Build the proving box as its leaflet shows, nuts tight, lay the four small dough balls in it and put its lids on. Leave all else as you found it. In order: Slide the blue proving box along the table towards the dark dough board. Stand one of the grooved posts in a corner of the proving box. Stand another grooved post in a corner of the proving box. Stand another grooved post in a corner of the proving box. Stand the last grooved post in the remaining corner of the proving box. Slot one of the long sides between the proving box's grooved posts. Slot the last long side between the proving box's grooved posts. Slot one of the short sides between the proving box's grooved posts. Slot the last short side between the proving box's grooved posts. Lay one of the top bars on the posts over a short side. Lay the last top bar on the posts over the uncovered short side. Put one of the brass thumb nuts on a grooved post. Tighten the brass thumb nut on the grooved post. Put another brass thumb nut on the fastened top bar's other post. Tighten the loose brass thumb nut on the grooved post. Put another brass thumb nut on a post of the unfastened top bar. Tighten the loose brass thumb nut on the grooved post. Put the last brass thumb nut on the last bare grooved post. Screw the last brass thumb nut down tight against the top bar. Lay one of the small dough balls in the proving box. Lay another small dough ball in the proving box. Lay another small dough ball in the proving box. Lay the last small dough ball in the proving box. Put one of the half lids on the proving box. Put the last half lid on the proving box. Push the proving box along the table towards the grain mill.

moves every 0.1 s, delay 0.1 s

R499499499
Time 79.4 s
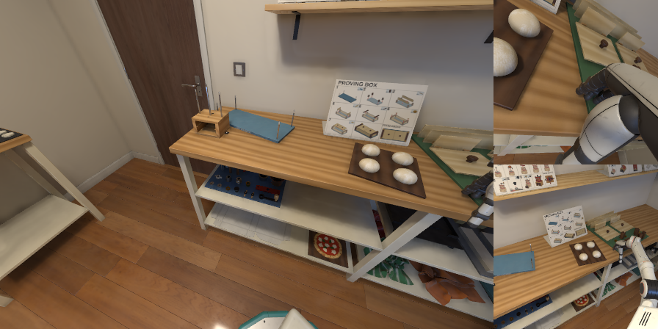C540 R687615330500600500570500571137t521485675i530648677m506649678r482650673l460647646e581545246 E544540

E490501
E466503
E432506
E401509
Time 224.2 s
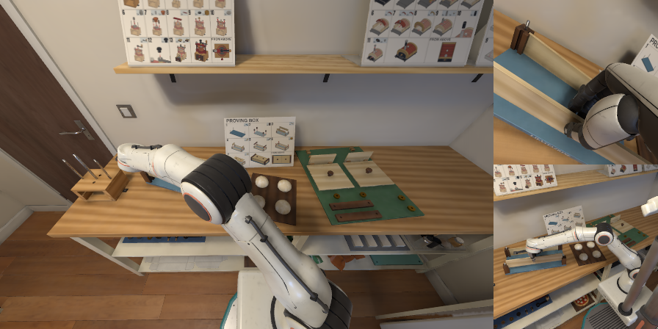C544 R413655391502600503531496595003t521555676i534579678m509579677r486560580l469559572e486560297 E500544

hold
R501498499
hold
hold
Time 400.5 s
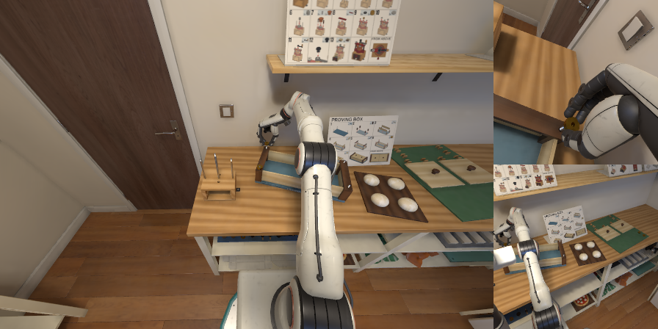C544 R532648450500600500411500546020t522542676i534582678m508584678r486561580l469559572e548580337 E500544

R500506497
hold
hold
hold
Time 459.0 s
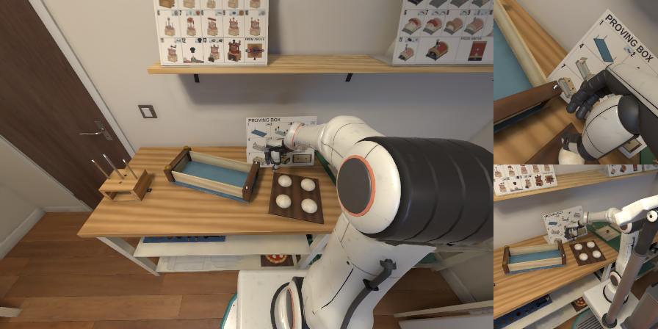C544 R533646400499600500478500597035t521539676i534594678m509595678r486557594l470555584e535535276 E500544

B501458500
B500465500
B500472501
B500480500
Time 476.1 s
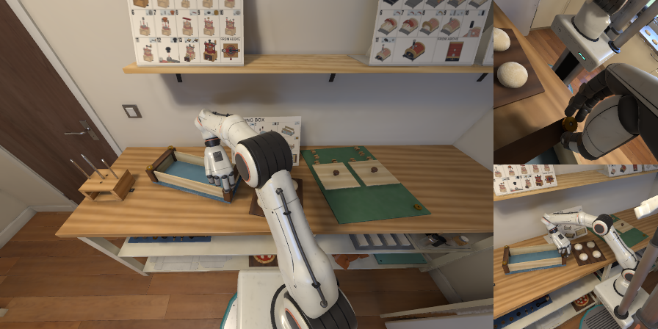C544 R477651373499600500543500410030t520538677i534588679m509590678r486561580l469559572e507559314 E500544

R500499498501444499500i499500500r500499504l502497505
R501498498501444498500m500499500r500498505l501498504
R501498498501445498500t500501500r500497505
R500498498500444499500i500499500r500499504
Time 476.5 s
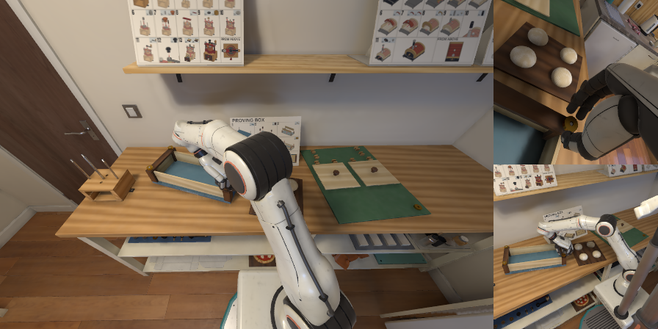C544 R477651374499600500596501471032t521540676i533593678m509593677r486558588l470555580e504551301 E500544

R500497498500444499500r500500503l500501502
R501497498501445499500r500501502
R501498498501446500500r500501502l500501502
R501499497501448501500
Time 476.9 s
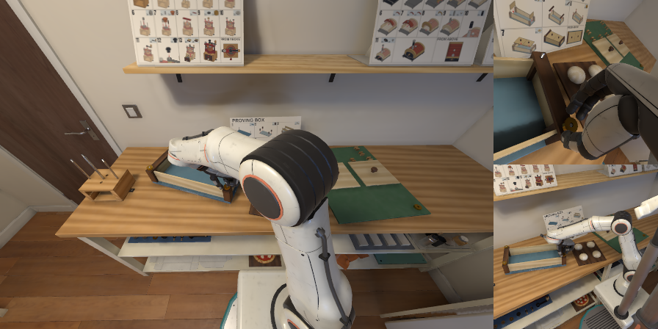C544 R477651374500600499590500543031t521541676i533592678m509592678r486556593l470555583e514540285 E500544

R501499497501450501500
R501499497501453501500
R502501498501461501500
R502503499501471501500t500502500i500498500m500498500
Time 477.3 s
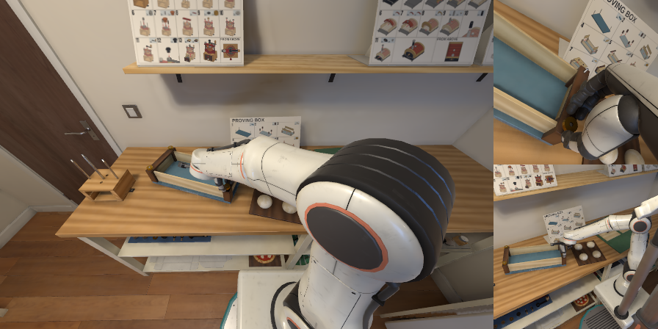C544 R477651373501600499527501596031t521541677i533592678m509592678r486557594l469556585e528534271 E500544

R502503500501483501500t500505500i500496500m500496500
R501502500501492501500i500496500m500496500
Rt500501500i500496500m500496500
R501499500t500499500i500496500m500496500
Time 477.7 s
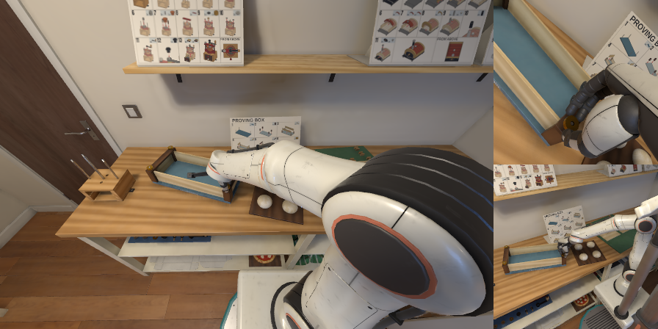C544 R477653373501600500497500600024t521543677i533589678m509589678r486557594l469556585e532534268 E500544

Ri500496500m500501500
Ri500495500
Rt500506499i500499499m500498499r500500499
Rt501511497i499497498m500494498r500500496l501501497
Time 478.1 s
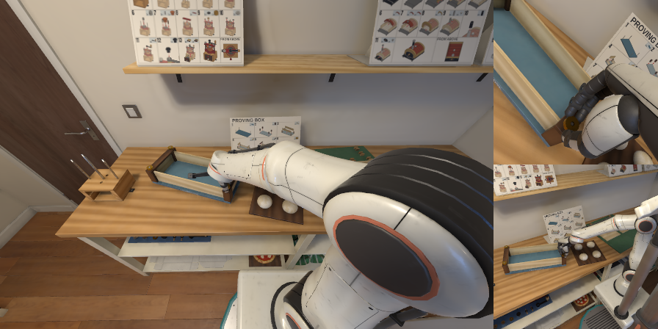C544 R477653373501600500497500600024t521542677i534585678m509589678r486557594l469556585e532534267 E500544

Rt501510498i499498499m500495499l501501496
Ri499497499r500500496
R501499500500509500500t501511497i499495498m500495498r500500496l501501496
R501499500500526500500t501512497r500500496
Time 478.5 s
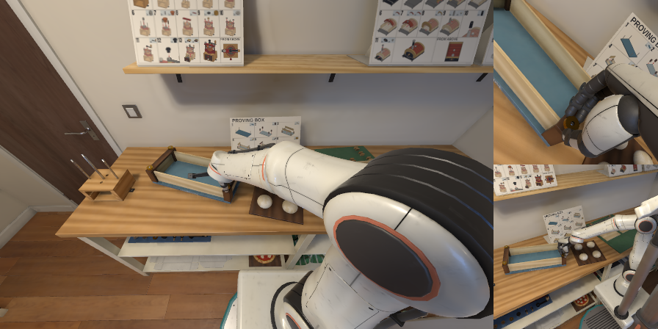C544 R477653373501600500499500600021t522544677i533586678m509587678r486557589l470557581e532534267 E500544

R501499501500539500500t501512497i499494499m500494498r500501496l501501497
R501499501500545500500t501514496i499493498r500501496l500501497
R501499502500548500500t501517495i499493498m500493497r500501496l500500497
R501499502500551499500r499501496l500501497
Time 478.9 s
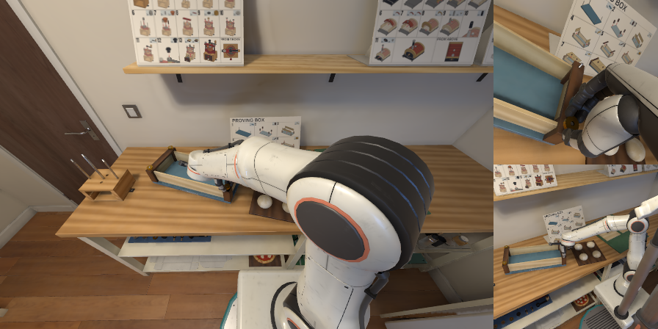C544 R477653373499600500555500584020t521544677i534585678m509586678r486558584l470558576e525535274 E500544

R501499501500552499500r499501497l500501497
R501499501499553499500t503517495r499502498
R502499501499552500500
R502499501499552500500t504517495r500502498l500500499
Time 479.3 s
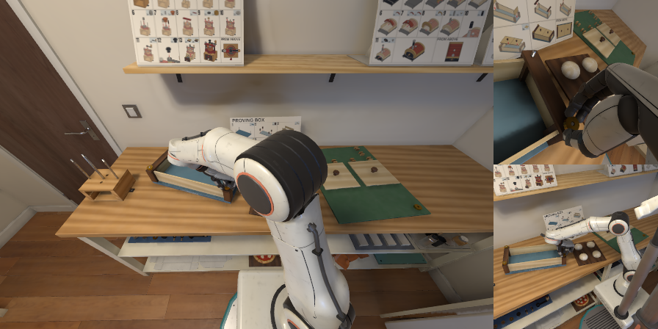C544 R477653373500600501598500521019t520545676i534584677m509586677r486559581l469559573e510543289 E500544

R502499501499551500500
R502499501499552500500
R503499500500553501500
R503499500500552501500
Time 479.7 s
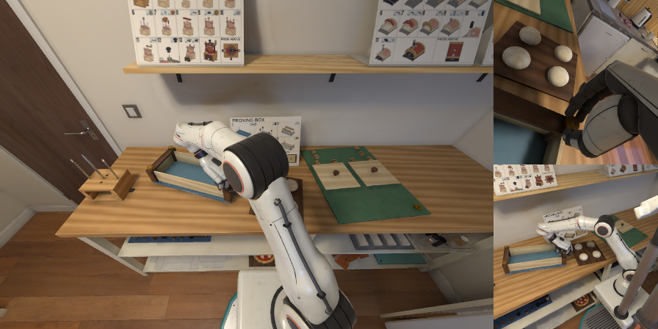C544 R477653373501600501584499446019t520545676i534585678m509587677r486561579l469559572e503554305 E500544

R503499500500553501500
R503499499500552502500
R503498499500546502500t503511497i499496498m499495498
R502498499500530502500t501502500i500499500m500499500
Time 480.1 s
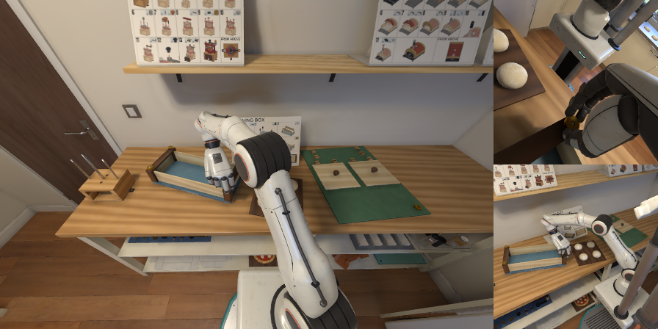C544 R477653373502600501523500403019t520545676i534585678m509587677r486561579l469559572e508560315 E500544

R502498499500514502500t500499500i500501500m500501500
R502497499t500499500i500501500m501501500
R502496499500494501500t500499500i500502500m500502500
R500494500500474501500t500498500i500503500m500502500
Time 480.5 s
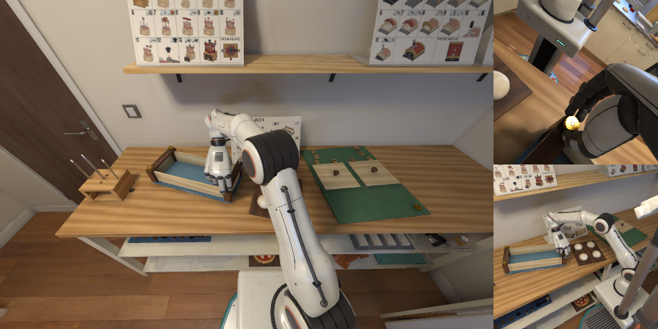C544 R477652373501600500504500400024t520543677i534586678m509589678r486561579l469559572e511559316 E500544

R499494500500456501500m500502499
R498497500500447500500
R499499499500445498500t501500500i500503500m500502500r500498506l501498505
R500499499500444498500t501500500r500498505
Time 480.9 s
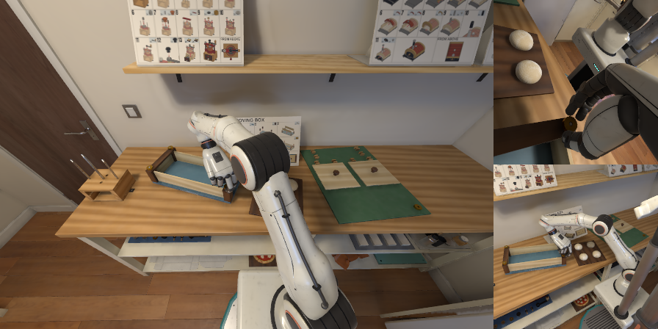C544 R477651374499600500563501423028t520541677i534589678m509591677r486561579l469559572e506558312 E500544

R501499498500443498500t501500500r500498510l501497508
R501498498500444499500l500499505
R500498498501444499500r500500505l500500504
R501498498501444499500r500500503l501500502
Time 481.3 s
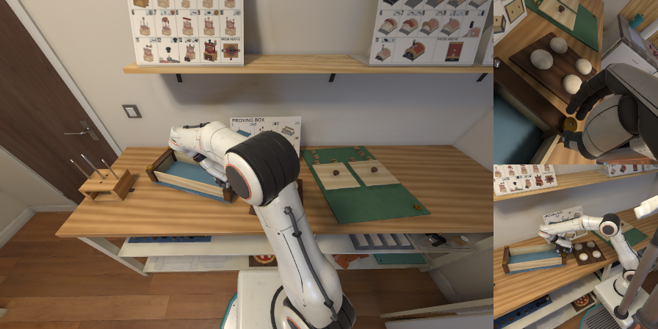C544 R477651374499600499600501496029t521541677i534591678m509592677r486558590l469556581e505549299 E500544

R501499497501444499500r500500503l501500502
R501498498501445500500l501500502
R501498498500446500500r500499502l500500502
R501499497500449500500
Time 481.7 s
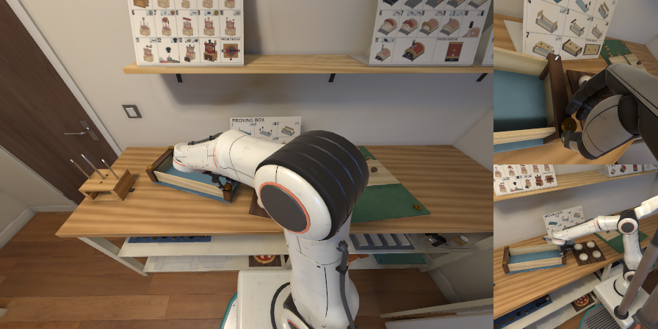C544 R477651374501600499571500571030t521541677i534591678m509592677r486558593l470556583e517539282 E500544

R501499497501451501500
R501501498501458502500
R502503499501468502500t501501500
R502504499501480501500t501505500i500496500m500496500
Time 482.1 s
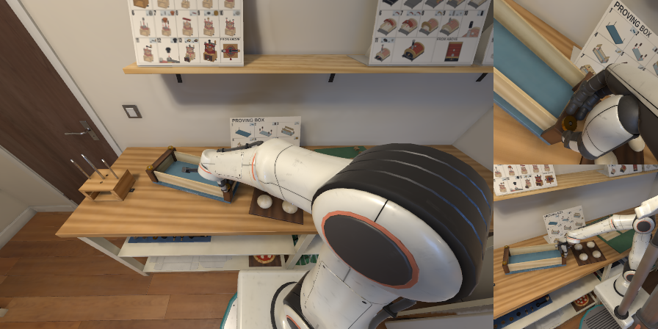C544 R477652373501600499512501599030t521541677i534591678m509592677r486557594l469556584e530534269 E500544

R501502500501489501500
Rt500505500i500496500m500496500
Rt500499500i500502500m500496500
Rm500496500
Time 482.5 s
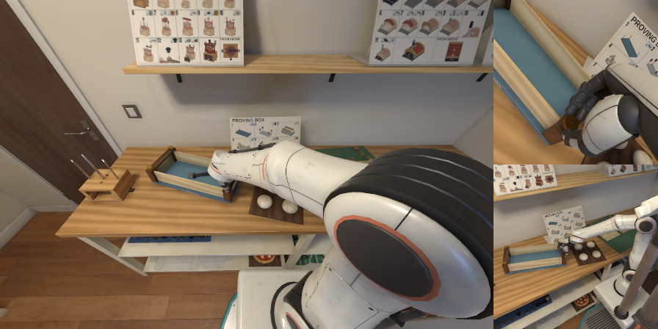C544 R477653373501600500497500600023t521544677i534588678m509588678r486557594l469556584e532534267 E500544

R501500500t500503499i499498500m500500499
Rt501511498i499494499m500498499r500500497l501500498
Rt501512497m500498499r500500496l501501496
Rt501510498r500500496
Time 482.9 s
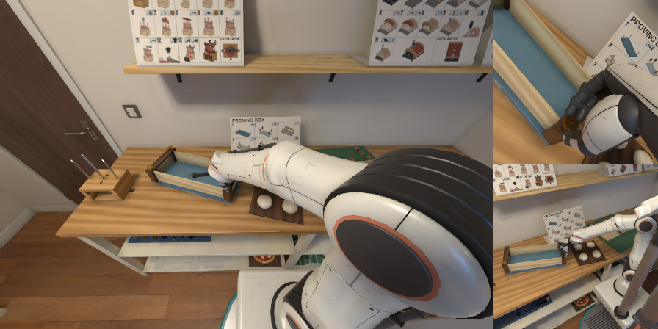C544 R477653373500600500497500600021t521545677i534588678m509587677r486557592l470556583e532534267 E500544

R501500500500512500500t501511497i499495499m500496499r500500496l501501496
R501500500500529500500t501513496i499494498m499495498r500500496l501501497
R500499500500541500500t502515496i499493498r500500496l500501497
R500499501500547500500t502517495i499492497m500494497r500501496l500501497
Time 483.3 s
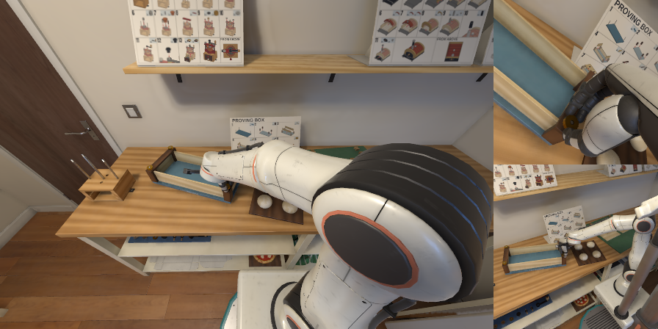C544 R477653373500600500525500597020t521546676i534588678m509586677r486557587l470557578e530534269 E500544

R500499501500550499500r500501496l500501497
R501499501500551499500t502518495m500495498r500501496l500501497
R500499501500552499500r499501496l500501497
R501499501499552499500
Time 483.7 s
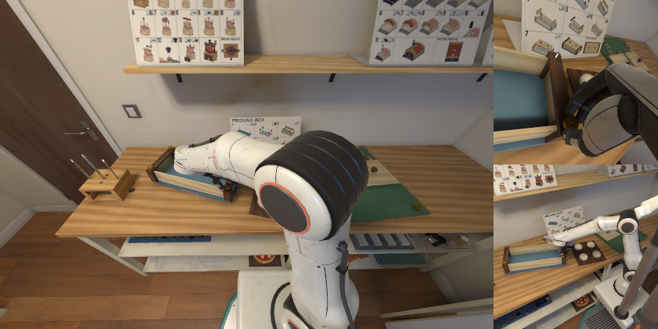C544 R477653373499600501584500555019t520546676i534587677m509586677r486558582l469559574e517539282 E500544

R501499501499553500500t504517495r499502498
R501499500499552500500
R501499500499552500500
R502499500499553500500i498492498r500502499l500500499
